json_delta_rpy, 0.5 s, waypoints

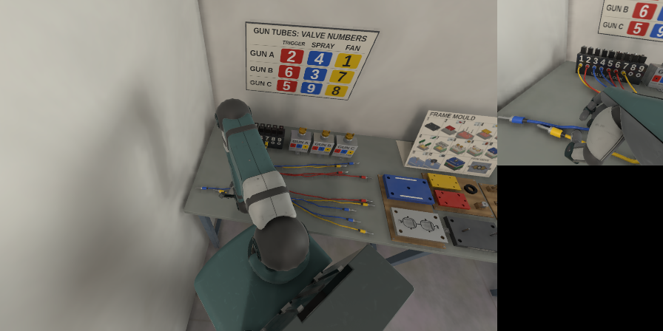R 450 -87 45, 45 32 -83, 59 -80 1, 12, tips 17 27 106, 17 66 108, 6 43 74. Base. Head -37 55. Camera -2 130 953, 46 -34 -82, -60 -80 0

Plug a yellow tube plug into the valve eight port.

{"arm": {"position": {"x": 27.0, "y": 29.9, "z": -27.2}, "rotation": {"roll": -1.3, "pitch": 2.5, "yaw": 7.0}, "thumb": {"thumb_x": -0.3, "thumb_y": -0.3, "thumb_z": 0.2}, "index": {"index_x": -0.1, "index_y": 0.2, "index_z": -0.3}, "middle": {"middle_x": -0.1, "middle_y": 0.1, "middle_z": 0.2}}, "base": {"forward": -0.2, "left": 0.0, "turn_left": 0.0}}
